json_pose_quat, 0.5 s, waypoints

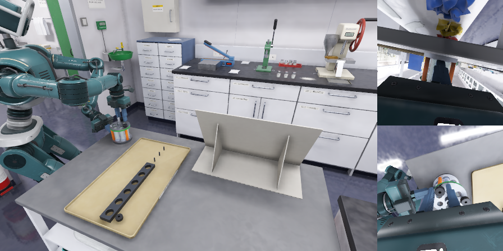R 426 -177 102, 0 0 -100, 69 -73 0, 29. L 376 -175 25, 53 -75 -39, 82 57 1, 0. Base. Camera 388 -1202 592, 33 81 -49, 92 -38 -2
{"right": {"position": [0.426, -0.177, 0.102], "rotation": [0.002, 0.929, 0.370, -0.001], "gripper": 0.029}, "left": {"position": [0.376, -0.175, 0.025], "rotation": [0.491, 0.388, 0.738, -0.253], "gripper": 0.000}, "base": [0.000, 0.000, 0.000]}

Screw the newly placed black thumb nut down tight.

{"right": {"position": [0.427, -0.177, 0.101], "rotation": [0.002, 0.952, 0.305, -0.001], "gripper": 0.014}, "left": {"position": [0.375, -0.174, 0.013], "rotation": [0.477, 0.391, 0.747, -0.248]}}
